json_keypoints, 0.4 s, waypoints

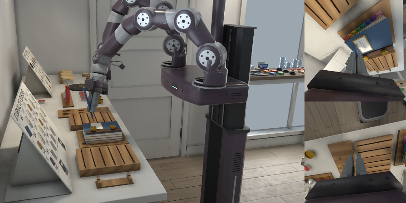R 374 -323 991, 0 0 -100, 2 100 0, 12. L 476 -59 989, 25 27 -93, -72 69 1, 7. Base. Camera 645 1284 1426, -30 -91 -28, -95 30 3
{"right": {"points": [373.0, -323.3, 1111.4, 373.2, -338.9, 991.4, 373.8, -307.2, 991.4]}, "left": {"points": [446.0, -92.0, 1100.8, 466.6, -49.8, 989.6, 486.1, -68.5, 989.4]}, "base": [0.0, 0.0, 0.000]}

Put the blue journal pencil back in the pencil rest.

{"right": {"points": [373.5, -323.5, 1111.3, 373.6, -339.0, 991.2, 374.2, -307.4, 991.3]}, "left": {"points": [462.3, -90.7, 1108.7, 478.0, -59.5, 993.5, 492.4, -73.3, 993.5]}}
